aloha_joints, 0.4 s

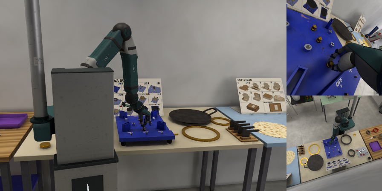R joints 66 37 138 -32 0, 241 -375 884, 0 0 -100, 40 -92 0, 0, tips 5 39 124, 27 56 125, 7 45 70. Torso joints 708. Base. Camera -1115 63 1464, 92 -29 -26, -29 -96 3
[1.158, 0.639, 2.410, -0.552, -0.001, 0.00, 0.005, 0.039, 0.124, 0.027, 0.056, 0.125, 0.007, 0.045, 0.070, 0.708, 0.000, 0.000, 0.000]

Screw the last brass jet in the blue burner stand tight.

[1.158, 0.639, 2.410, -0.552, -0.001, 0.00, 0.019, 0.049, 0.121, 0.021, 0.045, 0.121, 0.007, 0.045, 0.069, 0.708, 0.000, 0.000, 0.000]
